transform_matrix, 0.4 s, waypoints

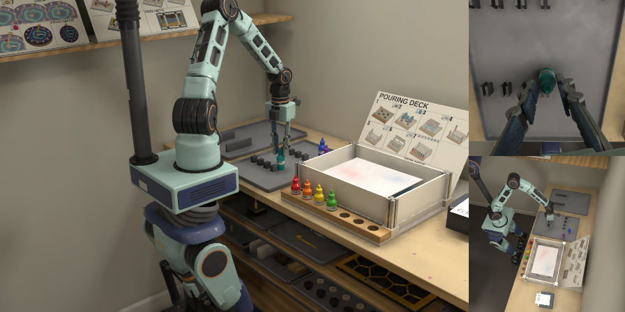R 481 143 944, 1 0 -100, 26 -97 0, 32. Base. Camera -726 -1227 1647, 55 75 -37, 80 -60 -4
matrix: 0.965 0.261 0.009 0.481 0.261 -0.965 0.001 0.143 0.009 0.002 -1.000 0.944; gripper: 0.032
base: 0.000 0.000 0.000

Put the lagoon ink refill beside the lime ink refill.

matrix: 0.965 0.260 0.009 0.481 0.260 -0.965 0.001 0.142 0.009 0.002 -1.000 0.945; gripper: 0.010
